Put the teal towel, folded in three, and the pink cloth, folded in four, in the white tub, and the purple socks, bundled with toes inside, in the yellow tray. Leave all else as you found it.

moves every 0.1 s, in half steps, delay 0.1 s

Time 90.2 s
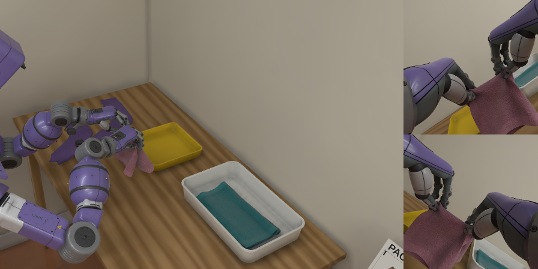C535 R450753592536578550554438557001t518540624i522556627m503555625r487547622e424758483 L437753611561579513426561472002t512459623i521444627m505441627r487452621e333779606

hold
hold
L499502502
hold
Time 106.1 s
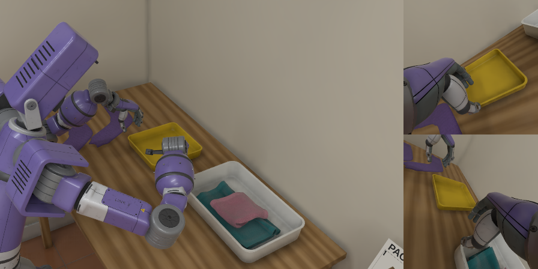C535 R482772595502598518511482598044t515517624i521577625m504576625r487577622e478743492 L436772652507600505422509438045t515483624i521423625m504423625r487423622e354773632

B500539508
B500539508
L497500501 B500537508
B500536507
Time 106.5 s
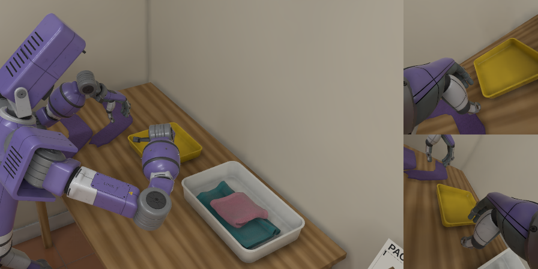C535 R469772611502598518508482598044t515517624i521577625m504576625r487577622e468743508 L423772667507600506424509436045t515483624i521423625m504423625r487423622e341773645

B501535507
B501533507
B500531507
B500530506
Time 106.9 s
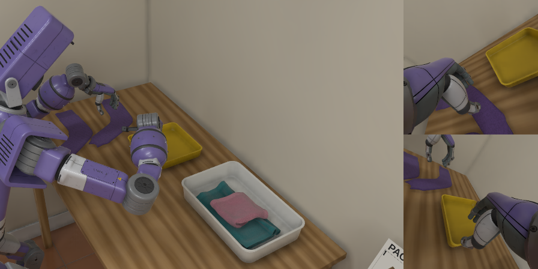C535 R457772627501598518506482598044t515517624i521577625m504576625r487577622e459743521 L409772681507600506425509434045t515483624i521423625m504423625r487423622e329773656

B500528506
B500526506
B500524505
B501521504
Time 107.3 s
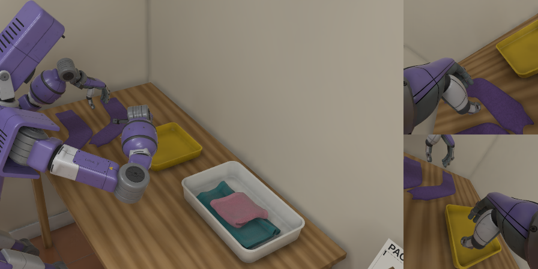C535 R449772637501598518504482598044t515517624i521577625m504576625r487577622e452743532 L400772690506600506426509433045t515483624i521423625m504423625r487423622e320773665

B501519504
B500516504
B500514503
B500511502
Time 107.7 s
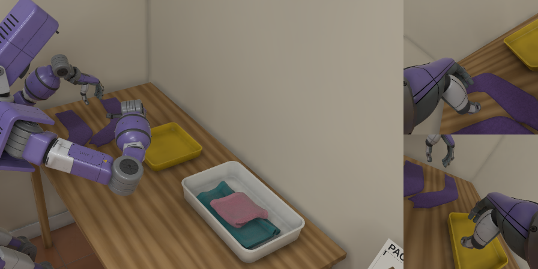C535 R443772644501598518503482598044t515517624i521577625m504576625r487577622e447743539 L393772697506600506427509432045t515483624i521423625m504423625r487423622e314773670

B500508501
B500505501
hold
hold
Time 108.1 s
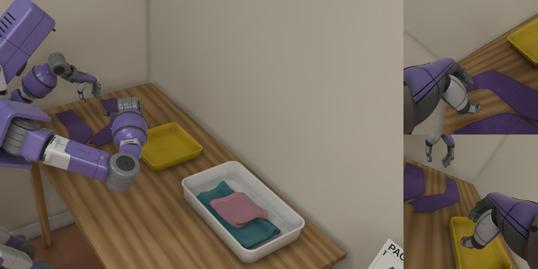C535 R440772646501598518503482598044t515517624i521577625m504576625r487577622e446743541 L391772699506600506427509432045t515483624i521423625m504423625r487423622e312773672

hold
R494506505498494499500t500496500i500504500m500504500r500504500 L502506511t500503500i500497500m500497500r500497500
R481512513498488499500 L506512526
R468520524496478499500 L509520546499498502500
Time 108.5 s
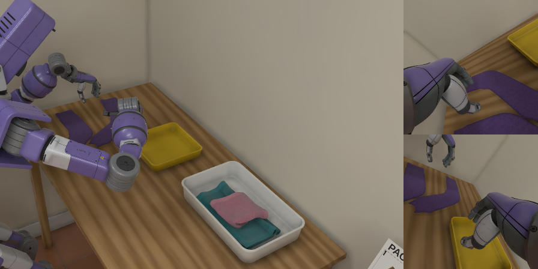C535 R440773647501598517500483598048t515516624i521578625m504578625r487579622e446743542 L391773701506600506427509432047t515484624i521422625m504422625r487422622e312773672

R457526533494470498500 L513526561498498503500
R452530537495466496500 L514530569
R446532540494462495500 L515534575499498502500
R448532539492464497500 L515534575499498502500
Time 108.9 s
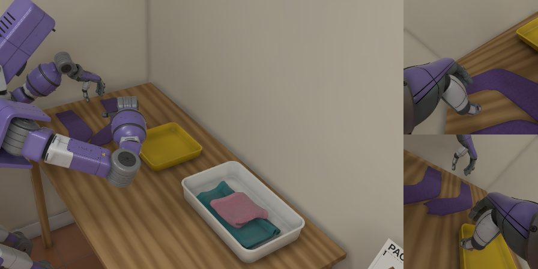C535 R430779654499599513477487597052t515514624i521580625m504580625r487581622e445746554 L394779714504600504428506431050t515486624i521421625m504420625r487420622e314770674

R446534540492462497500 L517534576497498500500
R446534540494462498500 L517534576499498502500
R446532540494462498500 L514534577499498502500
R448532539494464495500 L515532575499498502500
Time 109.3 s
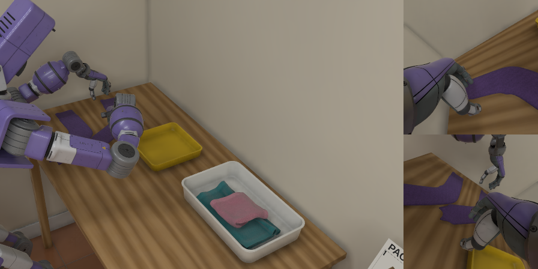C535 R418786662498600507451492587052t515514624i521580625m504580625r487581622e441749568 L397786730502600502429503430050t515486624i521421625m504420625r487420622e320765677

R445534539494464495500 L517532576499496502500
R449532537494466498500 L516532573499496502500
R454530533494468498500 L514530567499498502500
R464522526497474498500 L511522550
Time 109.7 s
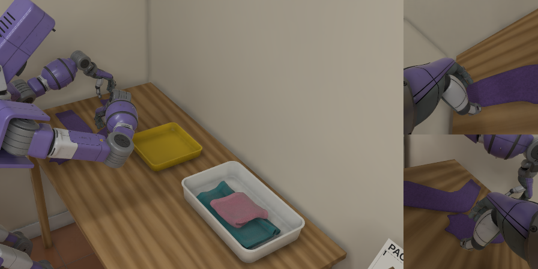C535 R407793670499600502429498571052t515514624i521581625m504580625r487581622e433750583 L400793746501600500430500428050t515486624i521421625m504420625r487420622e330756680

R476514517498484499500e484494533 L507512532502500501500
R490506507498492499500 L504506515
hold
R500500500
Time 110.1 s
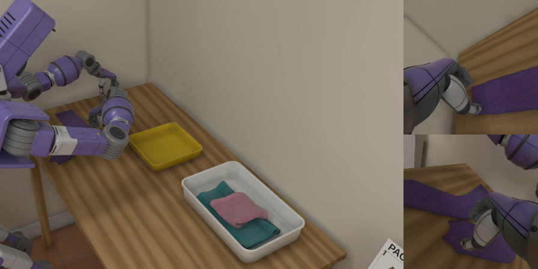C535 R403796673500600500422500562052t515514624i521581625m504580625r487581622e431749588 L401796752500600500430500428050t515486624i521421625m504420625r487420622e334752681

hold
hold
R500506500 L500506500
R500514500 L502512501
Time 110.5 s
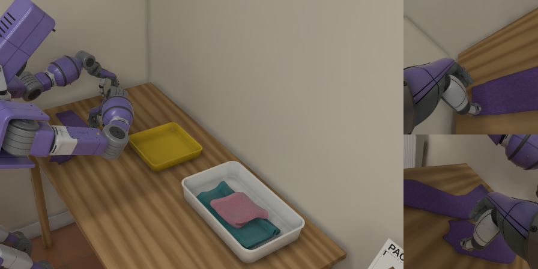C535 R403796673500600500422500562052t515514624i521581625m504580625r487581622e431749588 L401796752500600500431500428050t515486624i521421625m504420625r487420622e334752681

R502524501 L502522501
R502532501 L502530501
R502534501 L500538500
R502534501 L502536501
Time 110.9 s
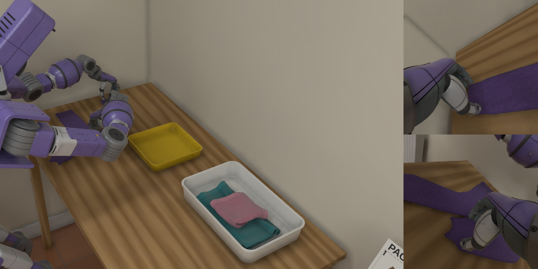C535 R403802674500600500422500562052t515514624i521581625m504580625r487581622e429752588 L402802752500600500430500428050t515486624i521421625m504420625r487420622e335752680

R502528501 L502526501
R500518500 L502516501
R500508500 L500508500
hold
